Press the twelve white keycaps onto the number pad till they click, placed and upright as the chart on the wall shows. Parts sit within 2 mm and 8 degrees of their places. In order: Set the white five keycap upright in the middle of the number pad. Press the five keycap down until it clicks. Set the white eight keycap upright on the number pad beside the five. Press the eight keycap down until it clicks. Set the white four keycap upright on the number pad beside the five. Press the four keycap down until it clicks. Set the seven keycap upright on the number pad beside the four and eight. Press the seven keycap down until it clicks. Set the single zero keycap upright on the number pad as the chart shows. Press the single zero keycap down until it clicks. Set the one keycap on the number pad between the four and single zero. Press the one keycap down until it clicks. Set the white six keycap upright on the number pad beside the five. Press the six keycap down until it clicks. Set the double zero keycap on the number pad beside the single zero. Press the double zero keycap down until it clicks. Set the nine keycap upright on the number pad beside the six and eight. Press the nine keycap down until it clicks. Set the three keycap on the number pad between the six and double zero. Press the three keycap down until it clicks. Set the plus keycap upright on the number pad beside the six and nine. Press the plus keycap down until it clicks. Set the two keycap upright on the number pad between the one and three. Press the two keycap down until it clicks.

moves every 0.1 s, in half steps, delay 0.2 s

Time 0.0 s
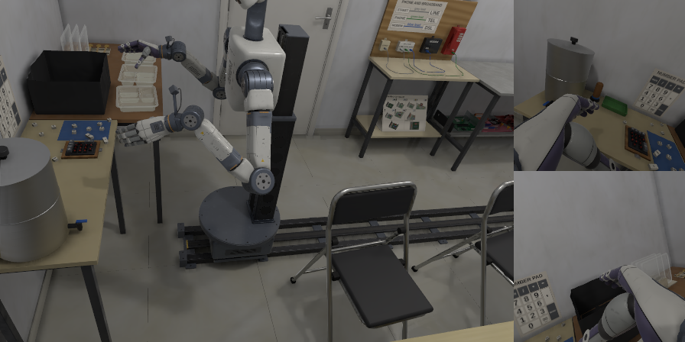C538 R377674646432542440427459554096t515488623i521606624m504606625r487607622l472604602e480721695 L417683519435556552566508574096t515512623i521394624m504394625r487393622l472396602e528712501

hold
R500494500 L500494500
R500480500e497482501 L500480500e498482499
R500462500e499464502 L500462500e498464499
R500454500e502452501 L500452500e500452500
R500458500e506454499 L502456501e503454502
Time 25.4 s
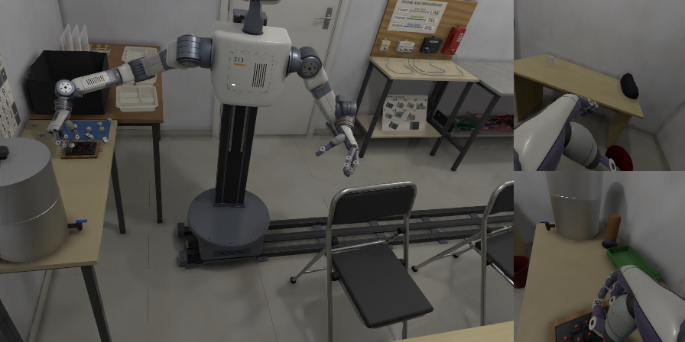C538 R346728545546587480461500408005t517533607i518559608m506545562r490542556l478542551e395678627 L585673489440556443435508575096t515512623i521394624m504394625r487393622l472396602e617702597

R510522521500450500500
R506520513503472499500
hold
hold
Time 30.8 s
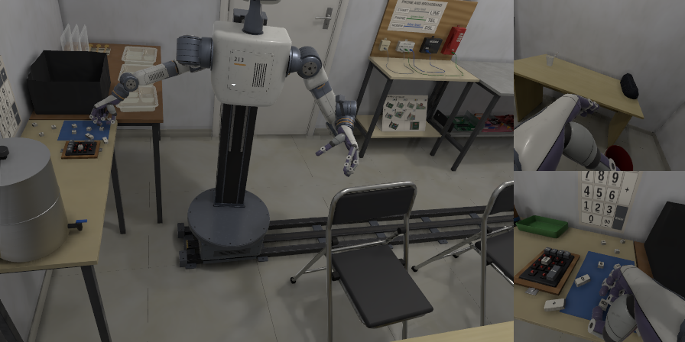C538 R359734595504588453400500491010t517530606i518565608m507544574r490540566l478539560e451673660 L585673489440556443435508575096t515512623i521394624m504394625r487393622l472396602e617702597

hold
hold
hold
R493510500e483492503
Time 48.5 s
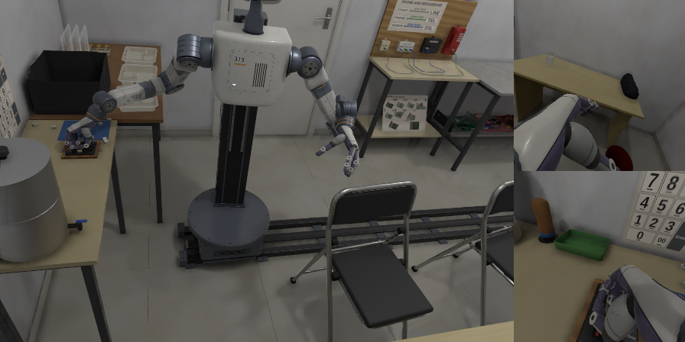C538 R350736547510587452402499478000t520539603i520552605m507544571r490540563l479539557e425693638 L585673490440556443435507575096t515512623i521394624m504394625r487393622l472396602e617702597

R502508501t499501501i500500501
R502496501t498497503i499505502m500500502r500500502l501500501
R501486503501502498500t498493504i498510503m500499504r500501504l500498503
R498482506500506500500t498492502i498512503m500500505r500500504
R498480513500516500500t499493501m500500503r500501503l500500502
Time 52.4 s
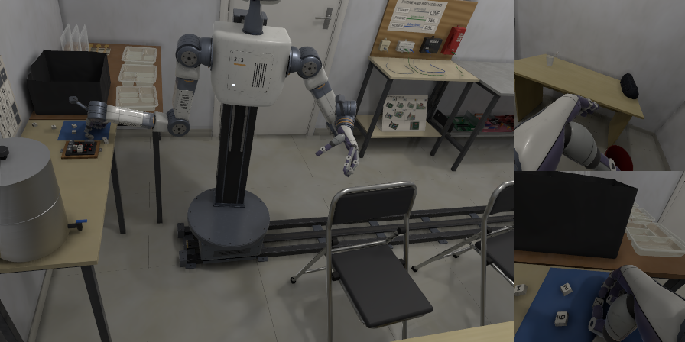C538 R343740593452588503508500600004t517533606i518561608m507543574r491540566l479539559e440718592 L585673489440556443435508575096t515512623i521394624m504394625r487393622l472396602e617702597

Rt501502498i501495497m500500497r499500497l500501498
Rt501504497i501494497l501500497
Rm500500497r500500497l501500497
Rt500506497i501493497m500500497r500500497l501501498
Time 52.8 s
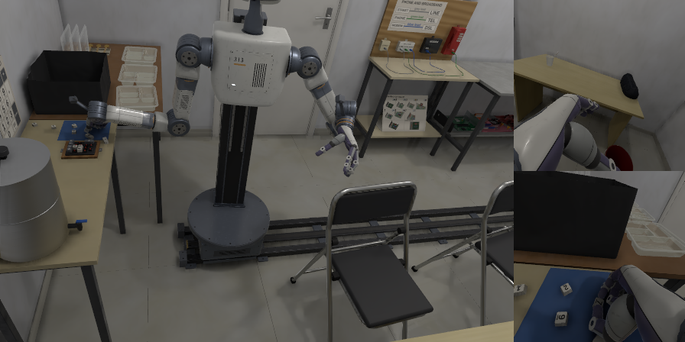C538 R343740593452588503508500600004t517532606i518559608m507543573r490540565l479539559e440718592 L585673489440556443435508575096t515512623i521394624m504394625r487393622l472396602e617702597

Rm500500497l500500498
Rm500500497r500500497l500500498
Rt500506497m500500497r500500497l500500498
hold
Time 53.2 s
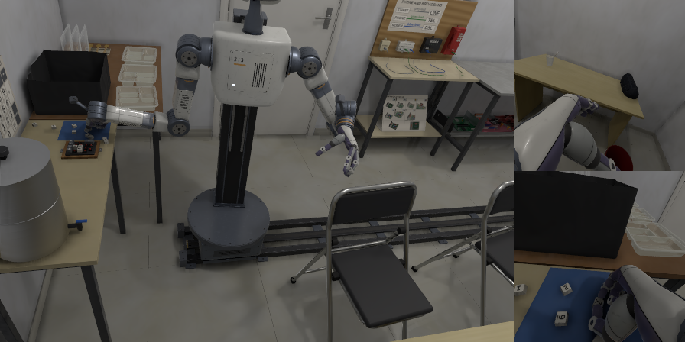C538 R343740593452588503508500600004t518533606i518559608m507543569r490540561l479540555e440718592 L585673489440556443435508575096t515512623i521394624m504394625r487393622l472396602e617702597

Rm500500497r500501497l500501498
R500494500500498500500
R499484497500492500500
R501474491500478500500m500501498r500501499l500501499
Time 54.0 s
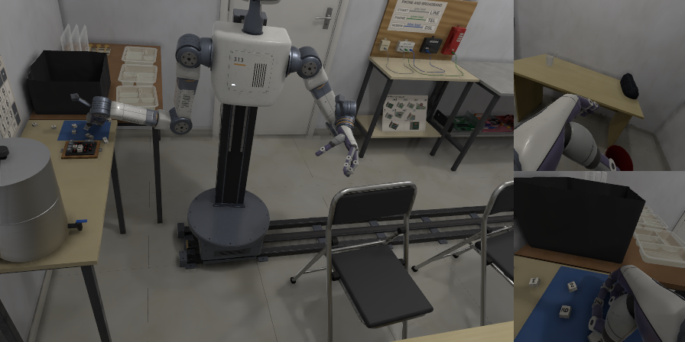C538 R343735591452588494488500599004t518533607i518559608m507544563r490542557l478541552e442717596 L584673489440556443435508575096t515512623i521394624m504394625r487393622l472396602e617702597

R500482467500416500500e521466602
R499484466500414500500e509458606
R499488466500414500500e496448608
R499488466499414502500e482438608
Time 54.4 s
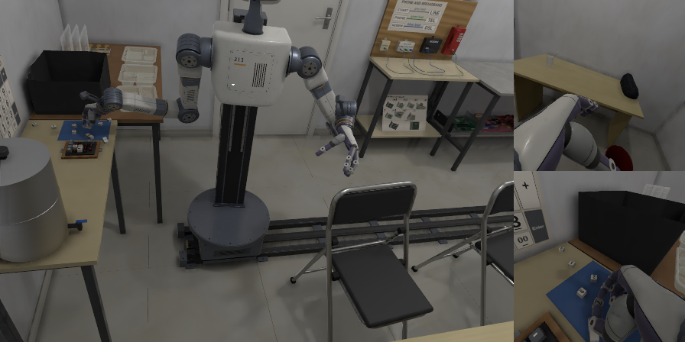C538 R343731584463588471438500579005t518533607i518559608m507545563r490542556l478542551e447713614 L585673489440556443435508575096t515512623i521394624m504394625r487393622l472396602e617702597

R497490465499414502500e466424607
R495492463497414501500
R495494463497414501500
R495494463497416501500
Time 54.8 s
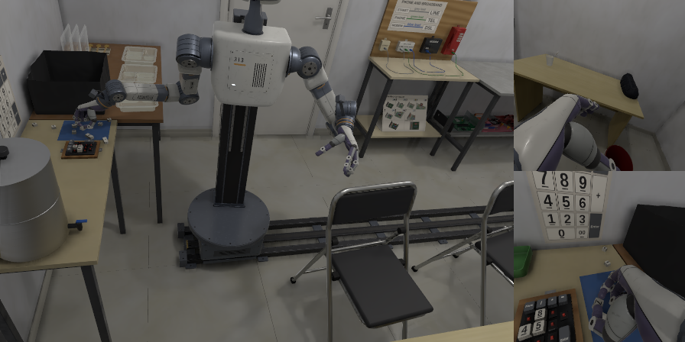C538 R344729576484588456405499532005t518533607i518559608m507545563r490542556l478542551e444702634 L585673489440556443435508575096t515512623i521394624m504394625r487393622l472396602e617702597

R496496462499416502500e413410546
R496496462500416500500e422454506
R495498461498418499500e438510464
R496498459497418501500e439540436
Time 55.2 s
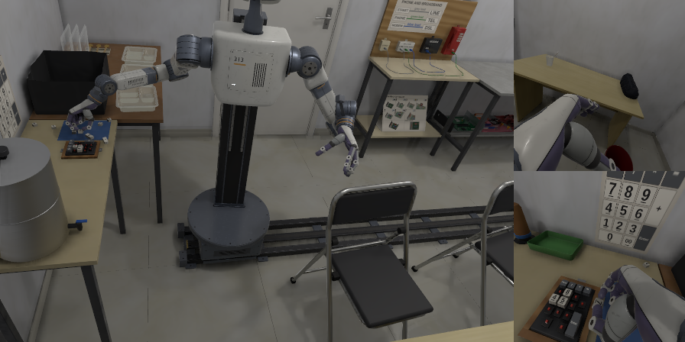C538 R344728569510588454403499476005t518533607i518559608m507545563r490542556l478542551e429683649 L585673490440556443435508575096t515512623i521394624m504394625r487393622l472396602e617702597

R498498456497416501500t499507496r500501500e428528431
R500500457499414502500
R500502457499414502500
R500504457500416500500
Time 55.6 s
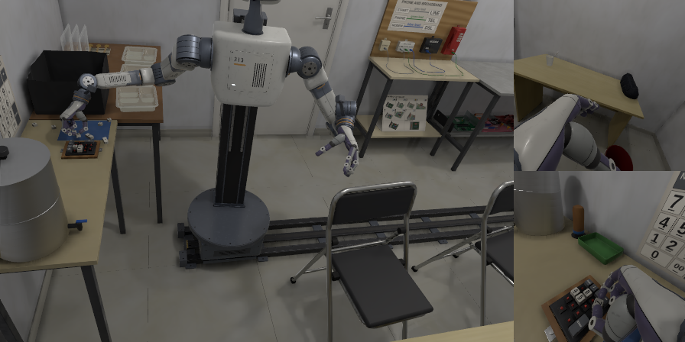C538 R345728561534588466431499428005t518533607i518559608m507545563r490543556l478542551e416686640 L585673489440556443435507575096t515512623i521394624m504394625r487393622l472396602e617702597

R501504455500416500500
R502508456500414500500
R504512454499416502500e413462395
R504516462499428502500e429462401
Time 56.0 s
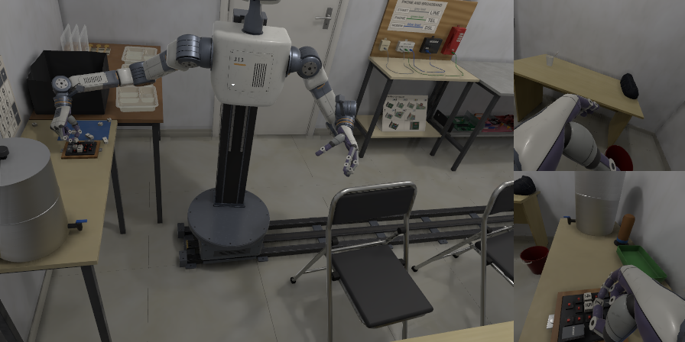C538 R345729553547588489481498402005t517533607i518559608m507545563r490543556l478542551e397682625 L584673489440556443435508575096t515512623i521394624m504394625r487393622l472396602e617702597

R501520472500446500500e451472415
R502516487500470500500
R499506494500488500500
hold
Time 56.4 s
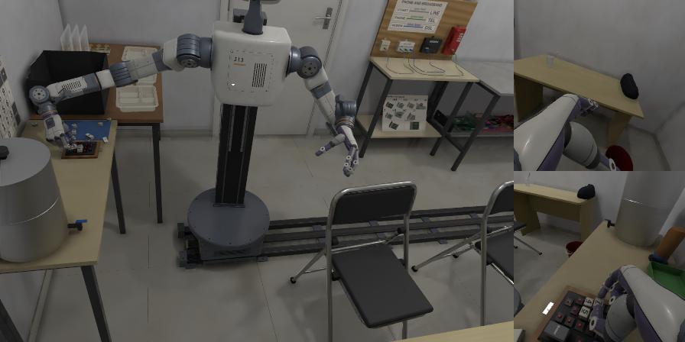C538 R346732547547588510526497403005t517533607i518559608m507545563r490543556l478542551e383676606 L584673489440556443435508575096t515512623i521394624m504394625r487393622l472396602e617702597

R500500500
hold
R500502500498504499500
R502506501494514498500
R502510501492518497500
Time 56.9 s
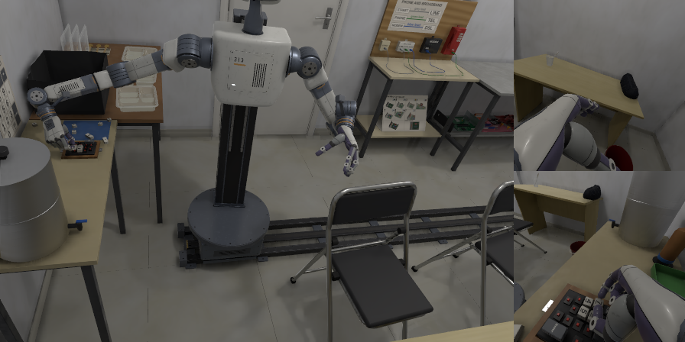C538 R346733547547588511528497404005t517533607i518559608m507545563r490543556l478542551e382675603 L585673489440556443435508575096t515512623i521394624m504394625r487393622l472396602e617702597

R502516501495514497500
R500512500
R500510500
hold
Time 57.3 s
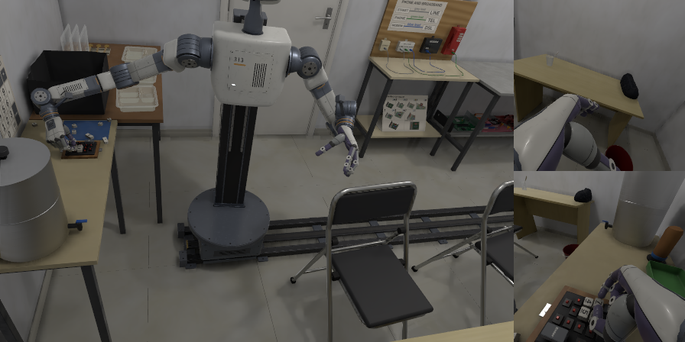C538 R346734547549587504519493402005t517533607i518559608m507545563r490543556l478542551e384678605 L585673490440556443435508575096t515512623i521394624m504394625r487393622l472396602e617702597

R500504500
hold
hold
R500504500500498500500
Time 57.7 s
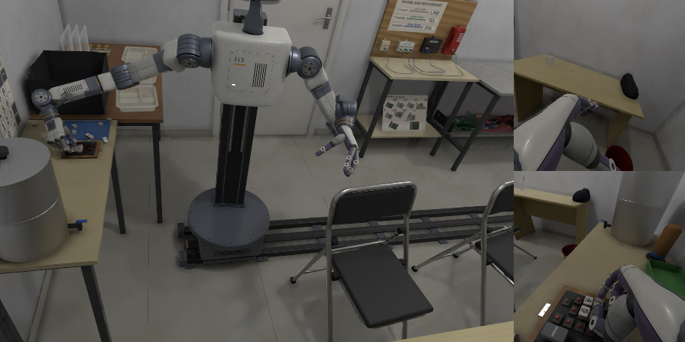C538 R346735547549587503519493402004t517533606i518560609m507545563r490543556l478542551e384678605 L585673490440556443435508575096t515512623i521394624m504394625r487393622l472396602e617702597

hold
hold
Rt500504498i501494497
Rt500502499i501498499
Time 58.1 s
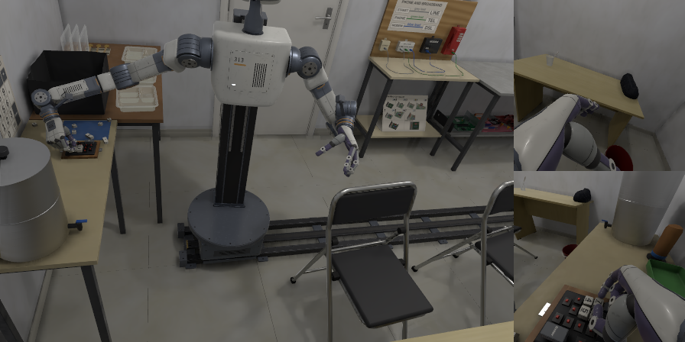C538 R346735547549587504519493402004t518533606i518560609m507545563r490543556l478542551e384678605 L585673489440556443435508575096t515512623i521394624m504394625r487393622l472396602e617702597

Rt500499500i500501500
Rt500498501i500502500
R500502500t499498501
hold
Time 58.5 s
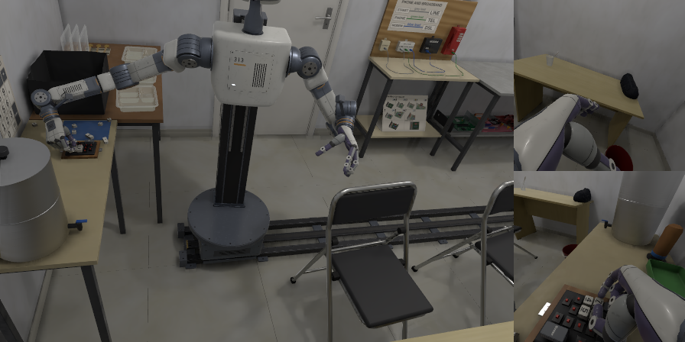C538 R346735547549587504520493402005t518533605i518560609m507545563r490543556l478542551e384678605 L585673489440556443435508575096t515512623i521394624m504394625r487393622l472396602e617702597

hold
R499500502t500498500
R499496502
Rt500497501
R501496498t500500501i500501500m500499503r500499502l500499502
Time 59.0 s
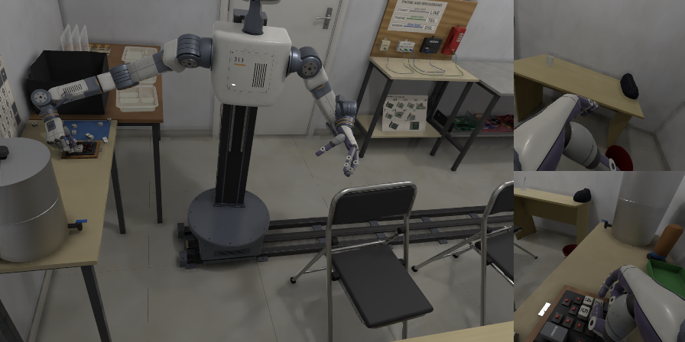C538 R346735547549587504520493402006t518532606i518562609m507545563r490543556l478542551e384678605 L585673489440556443435508575096t515512623i521394624m504394625r487393622l472396602e617702597

Ri500501499m500498507r500497504l500499503
Rt500502500i500500499m500498507r500498507l500498503
Rm500499507l501498505
Rt500505500i501495500m500500506r500500506l501498506
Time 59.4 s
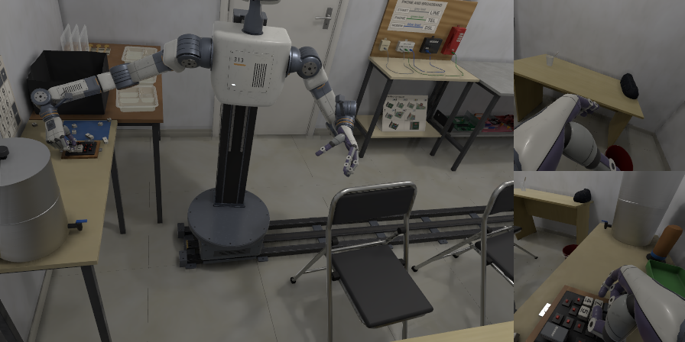C538 R346734547549587504520493402008t518531607i518562609m507545564r490542557l478542552e384678605 L585673489440556443435508575096t515512623i521394624m504394625r487393622l472396602e617702597

R502498501l501499505
Ri500495500
R503500499
R501506498t500501500
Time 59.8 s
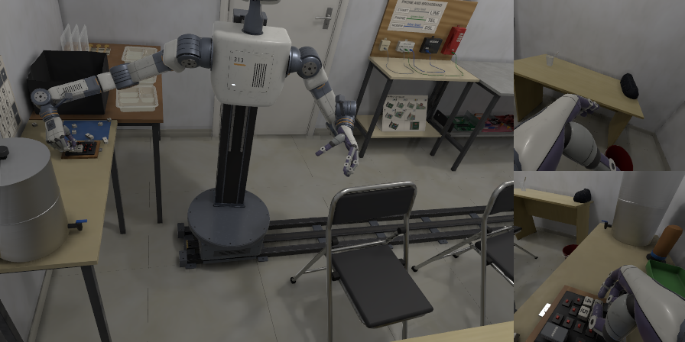C538 R346734547549587504520493402001t518535607i519559608m507543574r490541565l478539559e384678605 L584673489440556443435508575096t515512623i521394624m504394625r487393622l472396602e617702597

R501514498t500498500
R500518500t500500499i501497499m500500499r500500499
R500520500t500502498i501495497m500500497r500500497l501500498
R500522500t499504498i501494497
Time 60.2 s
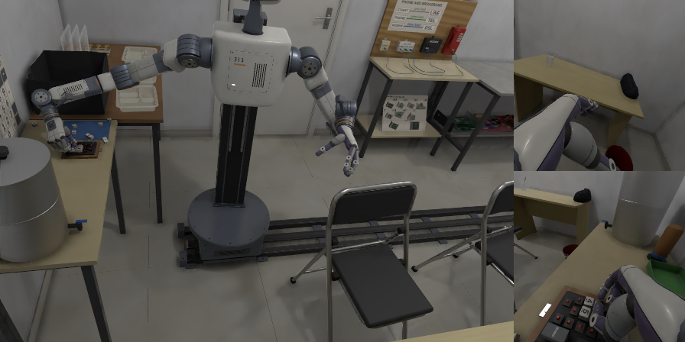C538 R347735547549587504520493402000t518537607i518557608m507543574r490541566l478539559e384678605 L585673489440556443435508575096t515512623i521394624m504394625r487393622l472396602e617702597

Rt499504499m500500497r500500497l501501497
Rm500500497r500500497l501500497
Ri500498500m500500497
Rm500500497r500500497l500500498
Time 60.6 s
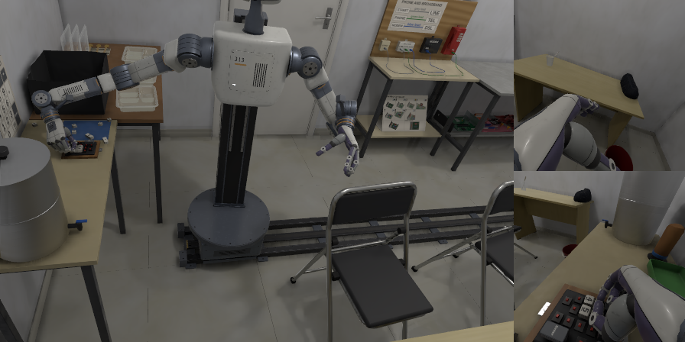C538 R347736547549587503520493402000t520538603i519552605m507543571r490541563l479539557e384679604 L585673490440556443435508575096t515512623i521394624m504394625r487393622l472396602e617702597

Rl500500498
R502504501t498498503i499504502m499500500r500500499l500500499
R501494503t497490504i498514503m499500502r500500502l500500502
R501486503501506498500t497483504i497520503m500501504l500501504
R500480507500514500500t498483503i498518501m500501504r500501505l500500505
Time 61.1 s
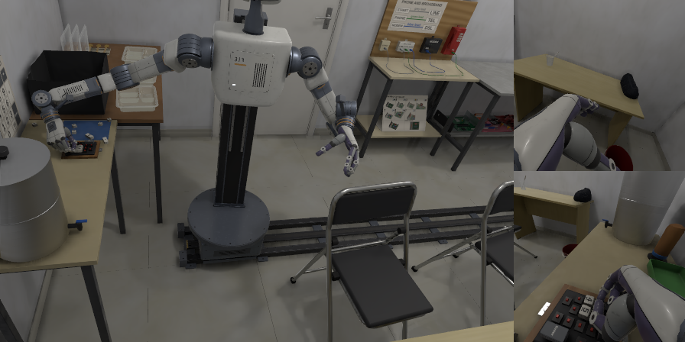C538 R347736547549587504520493402000t519539604i519553606m506543568r490540560l479539554e384679604 L585673490440556443435507575096t515512623i521394624m504394625r487393622l472396602e617702597

R504478524500538500500t498484502m500500505
R503482543503562499500t498484503r500500502
R504488555503582499500t499484502r500500502e588522625
R507492562503590499500t500483502r500499501
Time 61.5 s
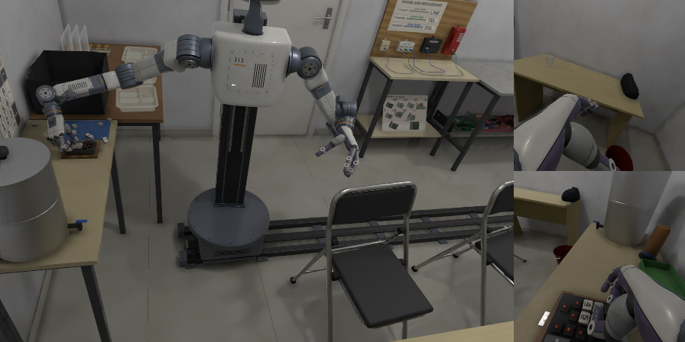C538 R347732547548587496504493400014t516529604i517573608m506544573r490541565l479539559e387679611 L585673489440556443435507575096t515512623i521394624m504394625r487393622l472396602e617702597

R507488552500592500500t500500499
R509492549501592498500t500505499
R508496546501590498500t501505499e621532560
R508500546501590498500t500503500e620538540
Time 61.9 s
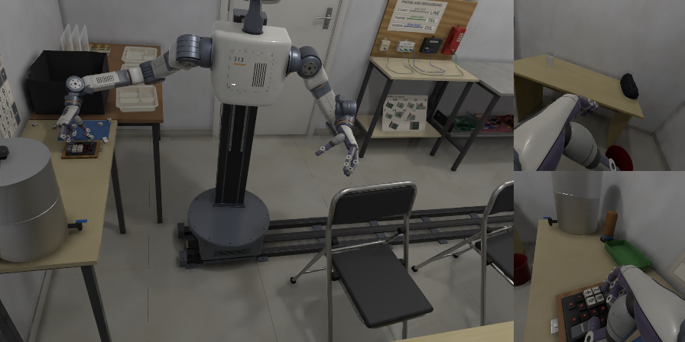C538 R347730558539588471447496415028t516515607i517574607m506543574r490540566l479539559e405683634 L585673490440556443435508575096t515512623i521394624m504394625r487393622l472396602e617702597

R509502544501590498500e616540521
R511504545501590498500e609542505
R510506543501590498500e604554480
R510512543501592496500e594562459
